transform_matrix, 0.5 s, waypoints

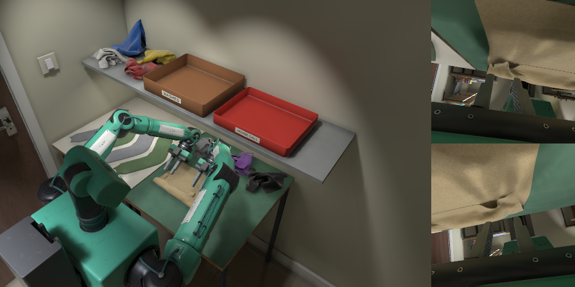R 568 46 833, -81 2 -59, -4 -100 3, 33. L 572 225 822, -85 0 -52, 0 -100 0, 30. Base. Camera -193 -590 1960, 61 44 -66, 60 -80 3
right matrix: 0.584 -0.044 -0.811 0.568 -0.049 -0.999 0.018 0.046 -0.810 0.029 -0.585 0.833; gripper: 0.033
left matrix: 0.524 0.002 -0.851 0.572 0.000 -1.000 -0.003 0.225 -0.851 0.002 -0.524 0.822; gripper: 0.030
base: 0.000 0.000 0.000

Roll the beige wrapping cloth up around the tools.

right matrix: 0.796 -0.239 -0.555 0.551 -0.278 -0.960 0.015 0.052 -0.537 0.143 -0.832 0.863; gripper: 0.040
left matrix: 0.692 -0.001 -0.722 0.564 -0.002 -1.000 -0.001 0.244 -0.722 0.002 -0.692 0.846
